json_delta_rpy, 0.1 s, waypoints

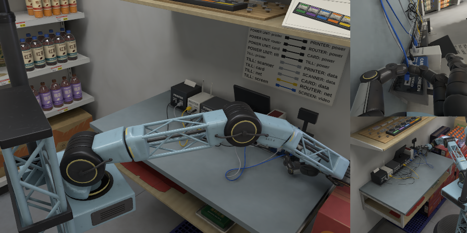R 872 -157 65, 5 95 -31, 28 29 92, 0, tips 0 -14 158, 30 100 174, 0 8 161, -30 99 174. Base. Camera -126 -818 851, 47 73 -49, 85 -53 2

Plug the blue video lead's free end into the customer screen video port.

{"arm": {"position": {"x": 10.1, "y": 2.1, "z": -4.0}, "rotation": {"roll": -0.4, "pitch": -2.9, "yaw": 3.3}, "thumb": {"thumb_x": 0.0, "thumb_y": 5.3, "thumb_z": -3.0}, "index": {"index_x": 0.0, "index_y": -5.2, "index_z": 2.4}, "middle": {"middle_x": 0.0, "middle_y": -9.4, "middle_z": -5.4}, "ring": {"ring_x": 0.0, "ring_y": -3.8, "ring_z": 1.9}}, "base": {"forward": 0.1, "left": 0.0, "turn_left": 0.0}}
